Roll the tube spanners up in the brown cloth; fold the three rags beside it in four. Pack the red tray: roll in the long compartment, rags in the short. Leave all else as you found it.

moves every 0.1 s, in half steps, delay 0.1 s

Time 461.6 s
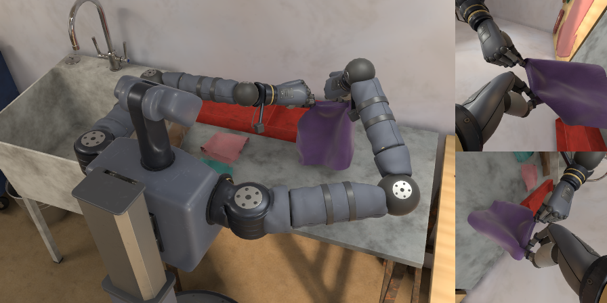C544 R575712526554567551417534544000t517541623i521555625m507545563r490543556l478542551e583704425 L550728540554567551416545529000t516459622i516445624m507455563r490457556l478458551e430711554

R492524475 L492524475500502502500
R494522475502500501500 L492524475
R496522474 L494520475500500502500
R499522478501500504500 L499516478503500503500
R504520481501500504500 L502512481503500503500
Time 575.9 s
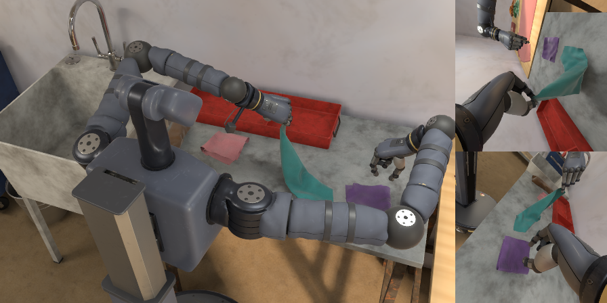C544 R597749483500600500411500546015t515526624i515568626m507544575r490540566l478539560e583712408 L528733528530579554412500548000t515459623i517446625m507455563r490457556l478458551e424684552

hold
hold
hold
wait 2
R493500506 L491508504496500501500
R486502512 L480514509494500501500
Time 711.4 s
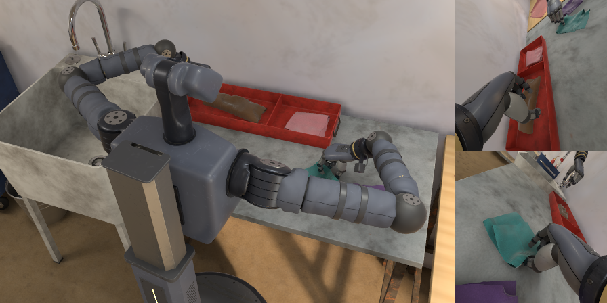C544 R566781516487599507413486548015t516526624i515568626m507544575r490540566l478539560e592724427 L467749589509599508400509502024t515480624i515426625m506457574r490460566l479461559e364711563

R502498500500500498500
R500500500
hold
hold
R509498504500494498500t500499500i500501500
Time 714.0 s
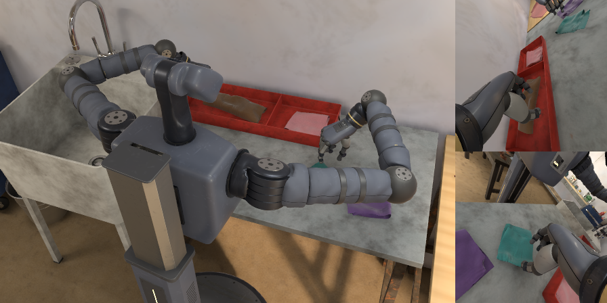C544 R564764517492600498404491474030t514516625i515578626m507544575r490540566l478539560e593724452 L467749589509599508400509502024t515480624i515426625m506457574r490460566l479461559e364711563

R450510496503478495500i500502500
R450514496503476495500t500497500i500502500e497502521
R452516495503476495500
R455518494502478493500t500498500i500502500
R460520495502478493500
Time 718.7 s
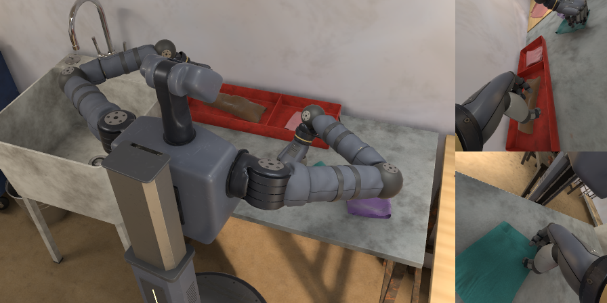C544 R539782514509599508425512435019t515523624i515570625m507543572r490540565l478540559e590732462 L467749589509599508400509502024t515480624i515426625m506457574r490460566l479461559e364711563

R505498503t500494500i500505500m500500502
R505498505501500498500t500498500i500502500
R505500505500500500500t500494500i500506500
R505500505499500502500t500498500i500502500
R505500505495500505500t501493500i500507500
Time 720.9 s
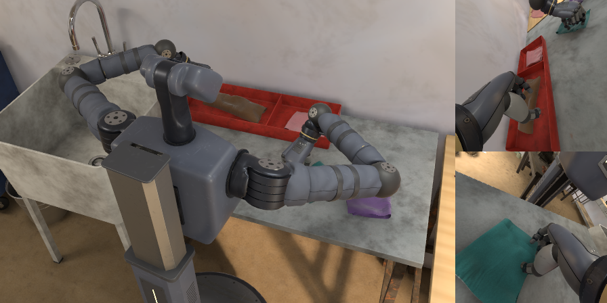C544 R541782515501600500425501434031t515514624i515578625m506543573r490540566l479539559e589734464 L467749589509599508400509502024t515480624i515426625m506457574r490460566l479461559e364711563

R495504495t500505500i500495500m500500499r500500499l500500499
Rt501509499i501491499m500500497r500500497l500500497
R497504497l501500497
Rt501510499i501493499m500500497r500500497
Ri500497500m500500497r500500497l501501498
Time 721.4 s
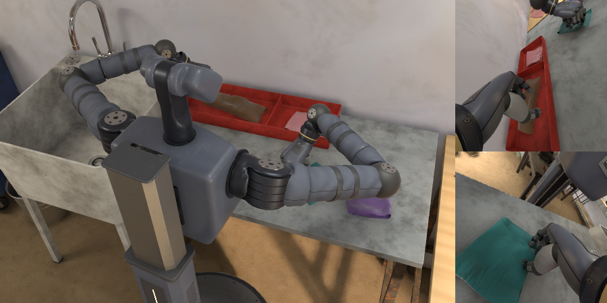C544 R540783515501600500425501434019t515522623i516568624m506543570r490540562l479539556e589734464 L467749589509599508400509502024t515480624i515426625m506457574r490460566l479461559e364711563

Rt500503500i499499500m500500497l500500498
Rr500501498l500501498
Ri499501500
Rt500500501m500500501r499501501l500500501
Rm500500502
R500502500t500499501i500502501r500500502
R502502501499500502500i500502501m500500502r500499503l500500503
R503502503497500505500i500502500m500500502r500499503
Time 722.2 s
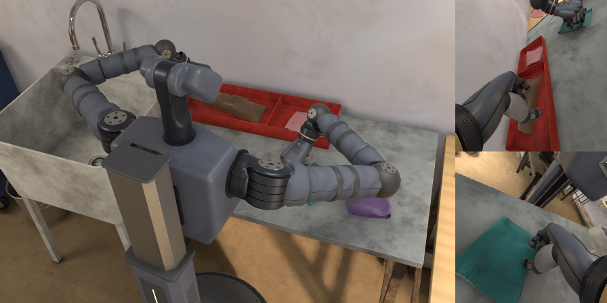C544 R540782515500600500425500434017t515524624i515569625m506543569r490541562l479540555e589734464 L467749589509599509400509502024t515480624i515426625m506457574r490460566l479461559e364711563

R503502503497500505500t500501500i500499500m500500505r500500504l500499504
R505502503497500503500t500504499i500495499m500500503r500500502l501499502
R505502503497500503500t500508498i501491498m500501499r500501498l501500498
R505502505497500503500m500500497r500500497
R503502503497500505500m500500497r500500497
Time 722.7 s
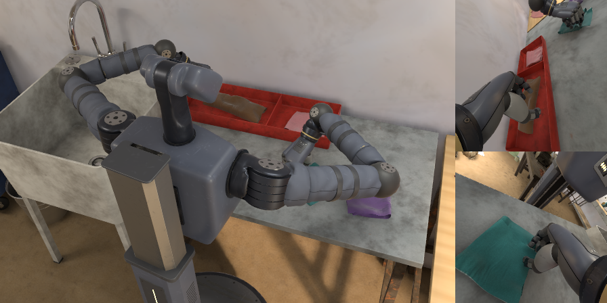C544 R541782515497600498425496434009t515529623i516564624m506543571r490540564l479539558e588734465 L467749589509599508400509502024t515480624i515426625m506457574r490460566l479461559e364711563

R503500503497500505500t500503500i500497500m500500497r500500497l500500498
R505500503497500503500m500500497l500500498
R503500503t500502500m500500497r500500497l500500498
R503502503499500502500t500503500i500497500m500500497r500501497l500501498
Rm500500497l500501498
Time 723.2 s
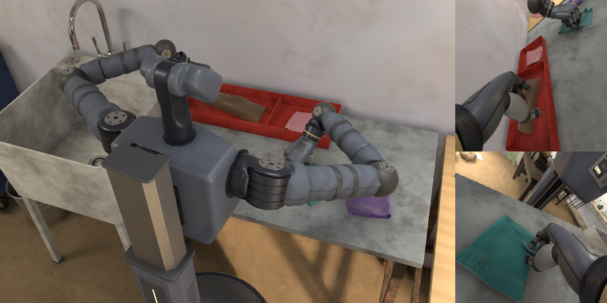C544 R542782516494600495425492434002t515534622i516560624m507543567r490540560l479540554e588735466 L467749589509599508400509502024t515480624i515426625m506457574r490460566l479461559e364711563

Rt500502500i500497500r500501498l500501498
Rt500503500i500497500m500501498r500501498l500501498
Ri500497499
R500500500t500504500i500496499
Rm500501499r499501499
Rt500502500i500498500m500501500r499501500
Rt500501500m500500501l500500501
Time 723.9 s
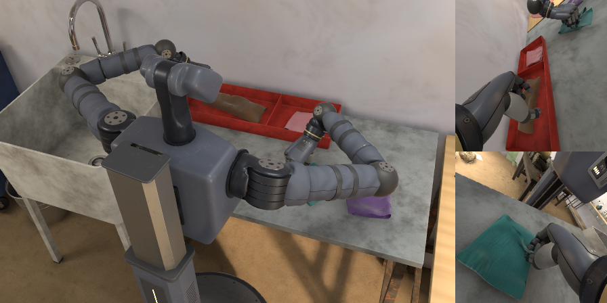C544 R542782517493600495425492434000t516538623i516557624m507545563r490542556l478542551e588735466 L467749589509599508400509502024t515480624i515426625m506457574r490460566l479461559e364711563

Rt500499500i500499500m500500503r500500502
Rm500499504r500499503l501499502
Rt500498500i500500501m500499504r500499503l501499503
Rm500499504r500499503l501499503
Rt500502500i501497499
R500500500498500500500t500506499i501493497m500501500r500500499l501500500
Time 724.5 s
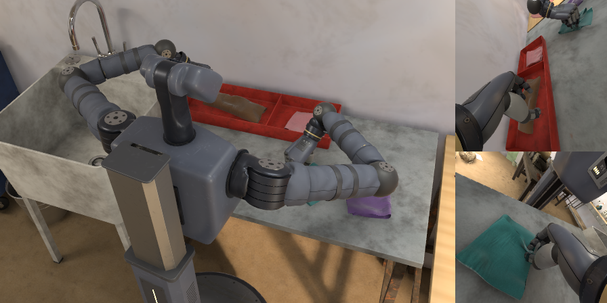C544 R542782517493600495425492434000t516537623i516558625m507543568r490541561l479540555e588735466 L467749589509599508400509502024t515480624i515426625m506457574r490460566l479461559e364711563

Rm500500497r500501497l500501498
hold
Rm500500497r500501497l500500498
Rm500500497l500500498
Rm500501498r500501498
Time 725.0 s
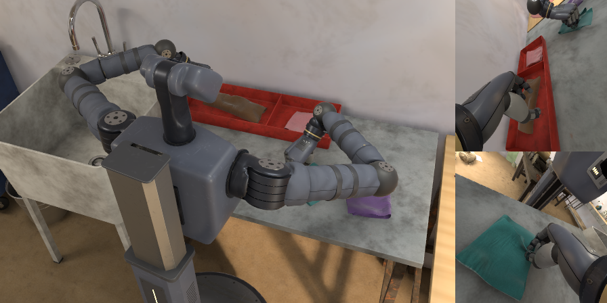C544 R542782516493600494425491434000t515539623i516555624m507544565r490542558l478541553e588735466 L467749589509599508400509502024t515480624i515426625m506457574r490460566l479461559e364711563

Rm500501498l500501499
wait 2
R500494500
R500490500
R502486500500498498500
R502486500
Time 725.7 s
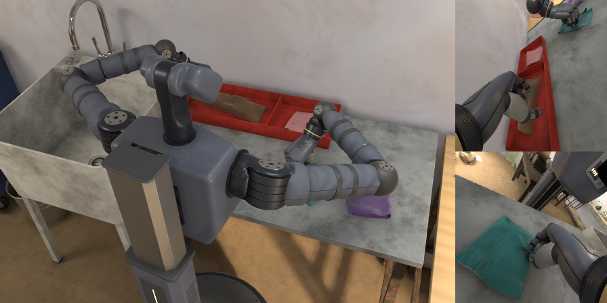C544 R542781516493600494425491434000t515539623i516555624m507545563r490543556l478542551e588734466 L467749589509599508400509502024t515480624i515426625m506457574r490460566l479461559e364711563

R500486500500500500500
R500488498
R497490497
R495492495
R492494494
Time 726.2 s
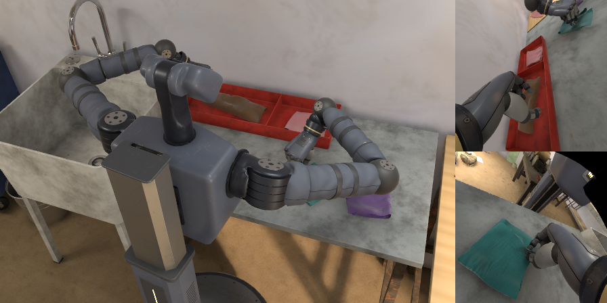C544 R542778516494600494425491434000t515539623i516555624m507545563r490543556l478542551e588733466 L467749589509599508400509502024t515480624i515426625m506457574r490460566l479461559e364711563

R490494492
R489496490
R491498490
R494500493
R498500499
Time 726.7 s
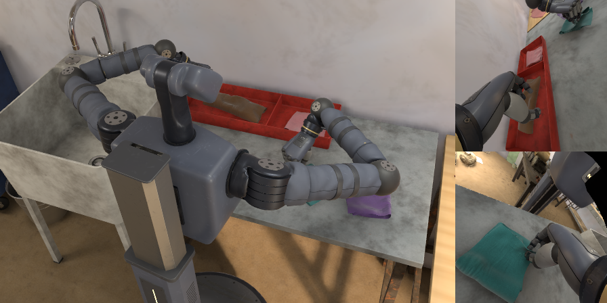C544 R540776514494600494425491434000t515539623i516555624m507545563r490543556l478542551e589733465 L467749589509599508400509502024t515480624i515426625m506457574r490460566l479461559e364711563

hold
hold
hold
R497502497502500500500
R492506494503500497500
R492506492503500497500
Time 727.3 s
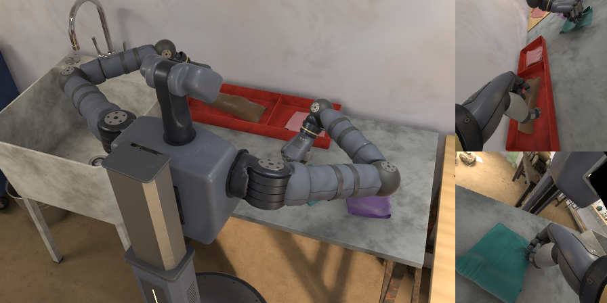C544 R539777513494600495425492434000t515539623i516555624m507545563r490543556l478542551e589733465 L467749589509599508400509502024t515480624i515426625m506457574r490460566l479461559e364711563

R494504491503500497500
R497504495
hold
hold
hold
R498498500502500500500
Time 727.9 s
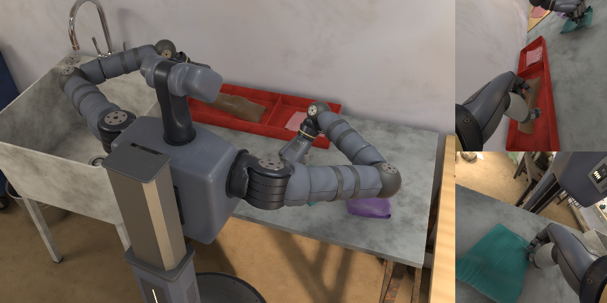C544 R538778512496600497425495434000t515539623i516555624m507545563r490543556l478542551e589733463 L467749589509599508400509502024t515480624i515426625m506457574r490460566l479461559e364711563

R498498499503500497500
R498500499t500502500i500497500m499500502r500499502l501499501e504490499
R498500499501502498500t500496501i500503501m499499507r500497504l500499503e502492500
R497500497503502495500t500493501i499506501m500499506r500498508l501498504
R495500495503500495500t500492501i499507501m500499508r500499507l501498507
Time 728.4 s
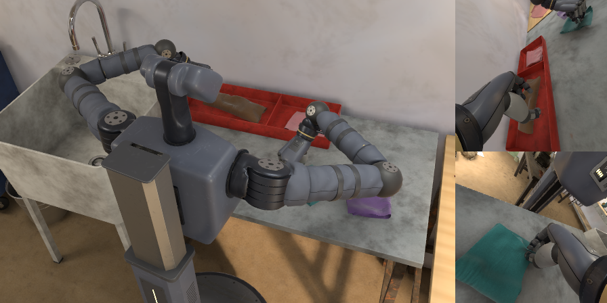C544 R537778512498600499425498434000t515538624i516556625m506544567r490541559l478541553e589732463 L467749589509599508400509502024t515480624i515426625m506457574r490460566l479461559e364711563

R495500497503500495500t500492500i499508500
R495498497503500497500t500496500i499504500r500500502
R497498497503500497500t500494500i500506500m500500502r500500501
R497498497503500497500t500496500
R497496495503500495500t500494500i500506500
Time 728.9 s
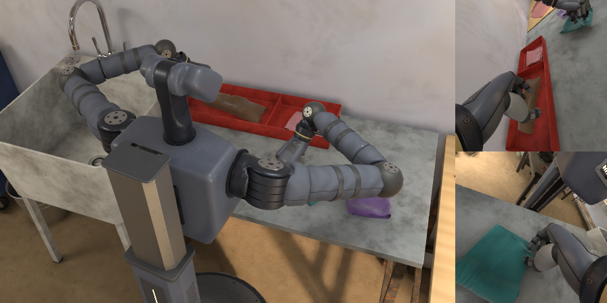C544 R536777511502600502425503434013t515527624i515567625m506543574r490540566l479539559e590732462 L467749589509599508400509502024t515480624i515426625m506457574r490460566l479461559e364711563

R497496495503500495500
R497498497503500497500t500496500i500504500
R498498499t500497500
R498498499502500500500
hold
